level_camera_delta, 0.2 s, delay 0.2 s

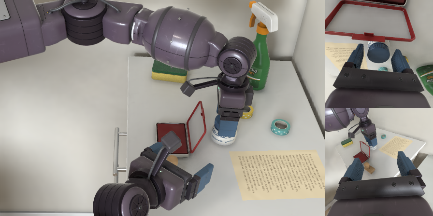R 81 657 663, 61 18 78, 79 -1 -61, 86. L 196 761 913, 0 100 -1, 5 1 100, 71. Camera 816, 4 63 78, 100 -6 0

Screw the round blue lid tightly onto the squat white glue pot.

R500501500500500500500 L500452500500500500500
